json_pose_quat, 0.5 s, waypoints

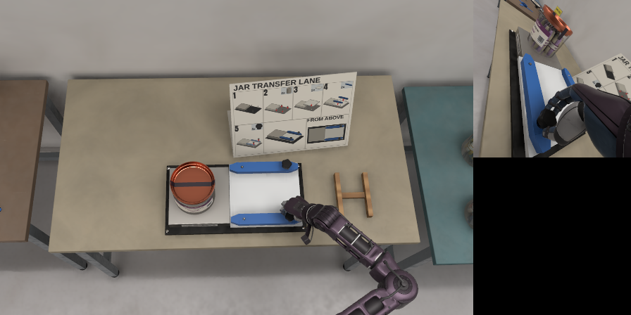R 459 -303 82, 1 1 -100, 86 50 1, 24, tips 7 20 104, 22 56 105, 4 56 105, -9 36 47, -18 35 43. Base. Camera 124 24 1608, 35 -13 -93, -29 -96 3
{"arm": {"position": [0.459, -0.303, 0.082], "rotation": [0.003, 0.498, 0.867, 0.005], "gripper": 0.024, "thumb": [0.007, 0.020, 0.104], "index": [0.022, 0.056, 0.105], "middle": [0.004, 0.056, 0.105], "ring": [-0.009, 0.036, 0.047], "little": [-0.018, 0.035, 0.043]}, "base": [0.000, 0.000, 0.000]}

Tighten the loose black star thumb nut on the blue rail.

{"arm": {"position": [0.458, -0.301, 0.082], "rotation": [0.002, 0.502, 0.865, 0.005], "gripper": 0.046, "thumb": [0.009, 0.006, 0.104], "index": [0.021, 0.069, 0.105], "middle": [0.003, 0.071, 0.105], "ring": [-0.009, 0.035, 0.049], "little": [-0.018, 0.034, 0.044]}}
